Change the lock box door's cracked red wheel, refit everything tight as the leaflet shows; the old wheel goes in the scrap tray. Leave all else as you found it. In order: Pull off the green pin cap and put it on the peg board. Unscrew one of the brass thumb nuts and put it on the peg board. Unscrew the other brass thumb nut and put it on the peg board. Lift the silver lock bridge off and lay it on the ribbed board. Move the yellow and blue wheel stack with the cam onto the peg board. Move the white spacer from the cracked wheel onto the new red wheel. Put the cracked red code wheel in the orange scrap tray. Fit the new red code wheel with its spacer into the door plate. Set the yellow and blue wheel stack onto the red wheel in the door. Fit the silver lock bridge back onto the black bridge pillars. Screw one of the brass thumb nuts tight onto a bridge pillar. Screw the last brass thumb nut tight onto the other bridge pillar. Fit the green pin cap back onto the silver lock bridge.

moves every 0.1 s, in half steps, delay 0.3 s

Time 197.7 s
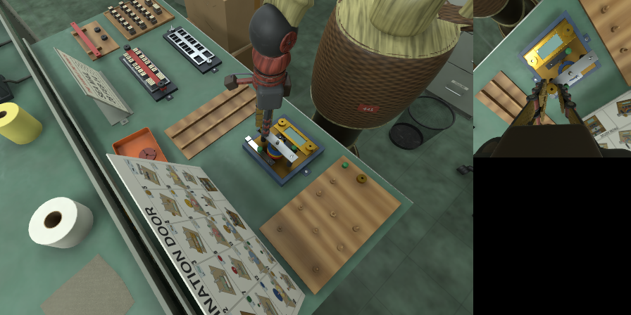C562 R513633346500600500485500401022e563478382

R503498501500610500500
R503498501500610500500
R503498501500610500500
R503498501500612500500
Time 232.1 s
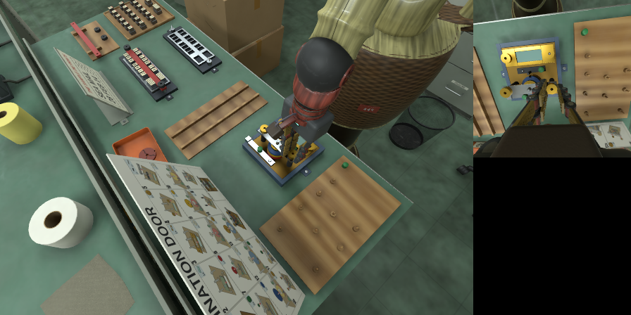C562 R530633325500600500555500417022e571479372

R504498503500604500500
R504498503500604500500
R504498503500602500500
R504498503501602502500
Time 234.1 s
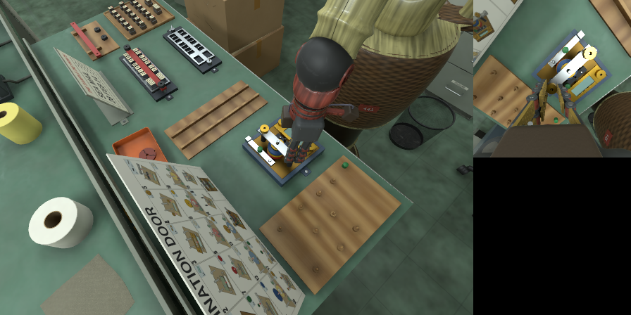C562 R531633325500600501524499597022e571479372

R501498502501602502500
R501498502500602500500
R501498502500604500500
R501498502501604502500
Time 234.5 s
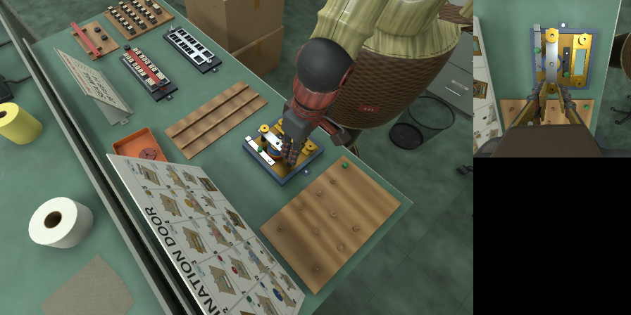C562 R531633325500600501580500560022e571479372

R501498502501602502500
R501498502500594500510
R501498502500560500500
R502498504501522502500
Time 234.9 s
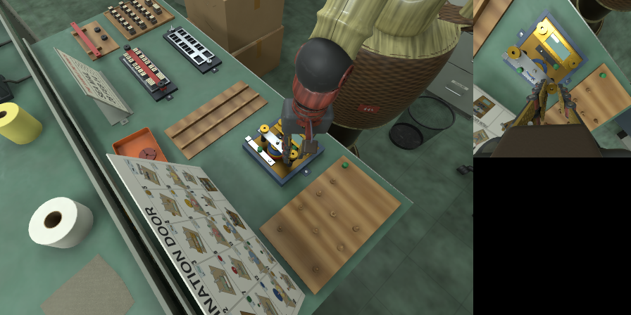C562 R530633325500600500597500477022e571479372

hold
hold
hold
R501496502500492500500
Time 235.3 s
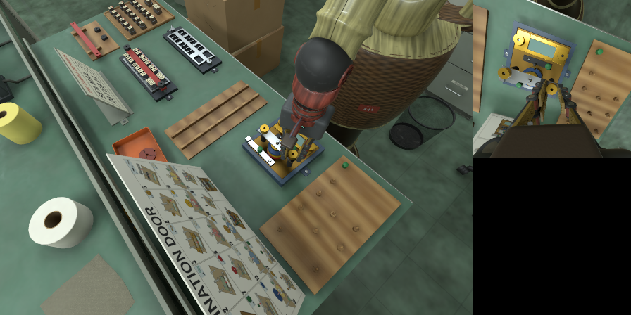C562 R530633325500600500588500452028e571479372

R503496501500456500500
R503496501500418500500
R503496501500400500500
R501496502500398500500
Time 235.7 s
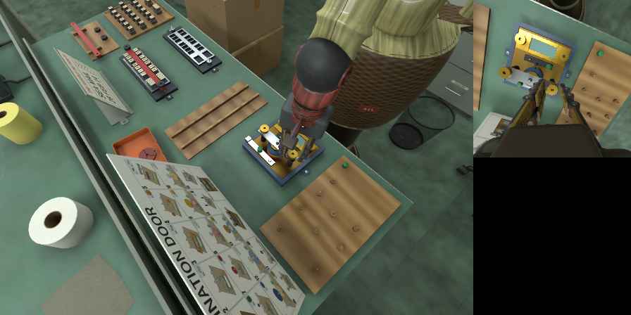C562 R530633325500600501594500465032e571479372

R501496502499398498500
R501496502499396498500
R501498502500396500500
R503498501498398501500
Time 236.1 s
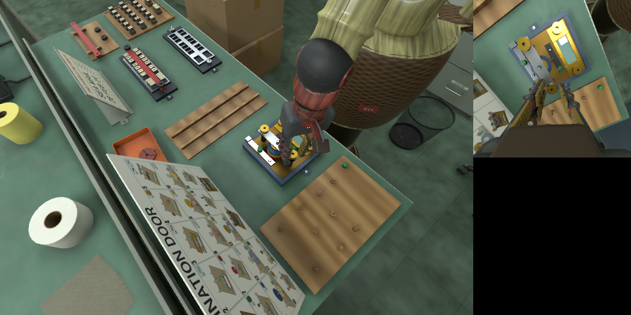C562 R530633325500600501595500530032e571479372

R503496501500398500500
R502496504500398500500
R501496502500396500500
R501496502500396500500
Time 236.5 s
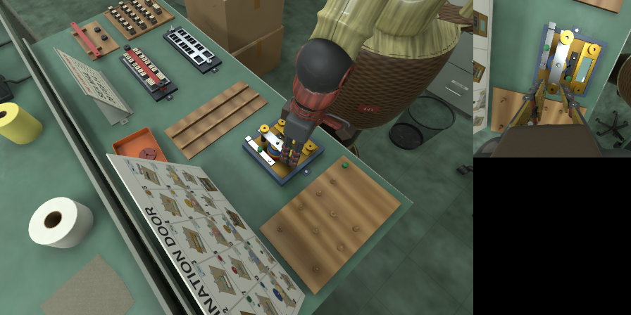C562 R530633325500600500547500588032e571479372

R503496501500398500500
R504498503500398500500
R504498503500398500500
R501496502500396500500
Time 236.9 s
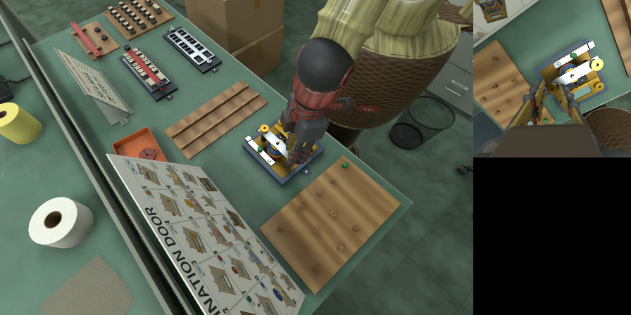C562 R530633325499600500462499592032e571479372

R501496502500396500500
R501496502500398500500
R503498501500398500500
R503498501500398500500
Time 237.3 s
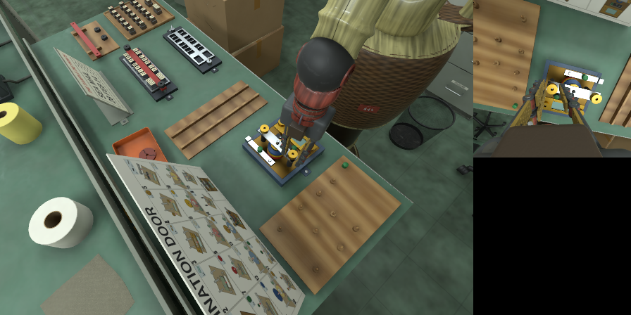C562 R530633325499600500408499538032e571479372

R503496501500398500500
R501496502500396500500
R501496502500396500500
R503498501500398500500
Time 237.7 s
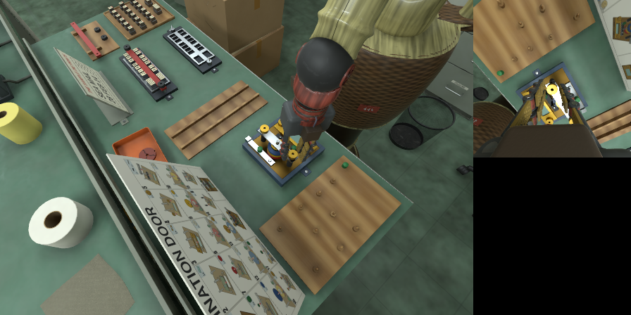C562 R530633325499600500407500463032e571479372

R503498501500398500500
R504496503500396500500
R502496504500396500500
R501496502500398500500
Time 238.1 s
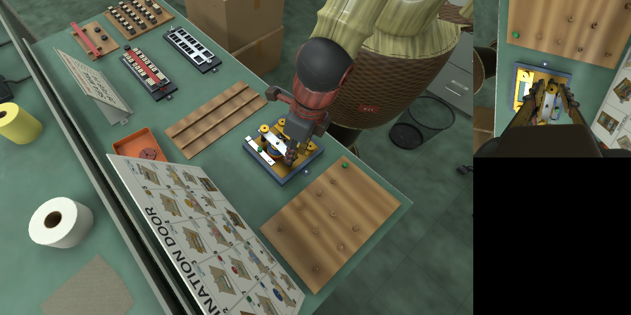C562 R530633325500600500460500408032e571479372

R503498501500400500500
R503498501500408500468
R504496503500440500500
R501496502500476500500
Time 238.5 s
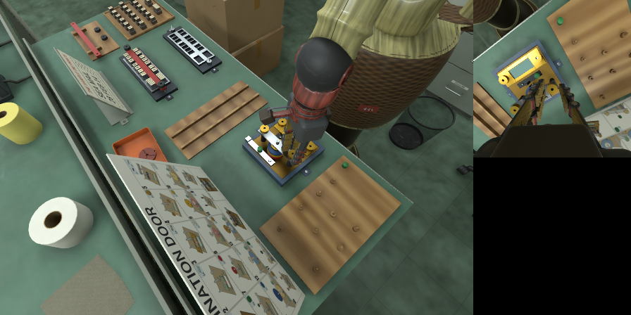C562 R530633325500600500536500407032e571479372

hold
hold
hold
hold
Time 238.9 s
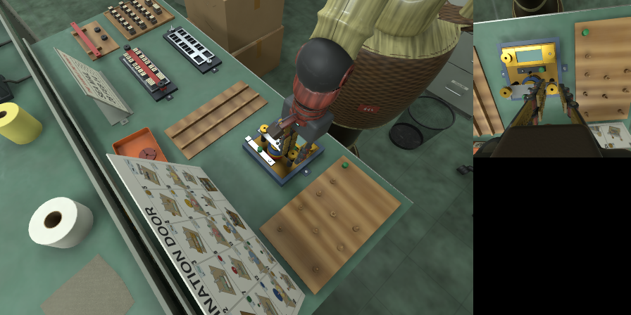C562 R530633325500600501560501420024e571479372

hold
hold
hold
hold
